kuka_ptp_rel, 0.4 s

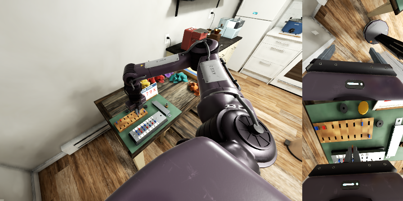R joints 101 52 -115 104 -72 2 142, 466 -254 110, 1 0 -100, -1 -100 0, 4. L joints 154 38 -143 103 -76 44 89, 468 275 366, 0 0 -100, -74 -67 0, 110. Torso joints 842. Base. Head -42 48. Camera 115 -53 662, 50 -45 -74, -67 -75 0

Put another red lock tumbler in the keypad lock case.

R: PTP_REL {A1 1.31, A2 9.62, A3 -2.66, A4 13.15, A5 0.03, A6 -5.05, A7 2.79}
R: GRIP(0.0)
L: PTP_REL {A1 -0.14, A2 -0.14, A3 -0.06, A4 -0.26, A5 0.04, A6 0.07, A7 -0.13}
